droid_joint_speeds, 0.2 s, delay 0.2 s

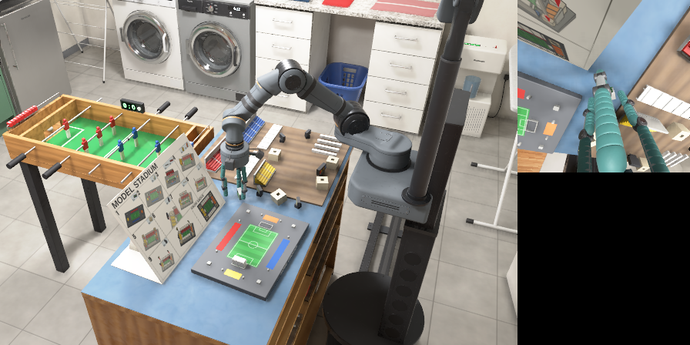R joints 12 -45 45 93 -13 49 -49, 556 191 29, 0 0 -100, 93 -36 0, 61. Torso joints 755. Base. Camera -76 1466 1173, 31 -74 -60, -92 -40 1

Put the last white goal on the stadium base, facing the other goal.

[0.00, 0.00, 0.00, 0.00, 0.00, 0.00, 0.00, 0.52, 0.000, 0.000, 0.000, 0.00]
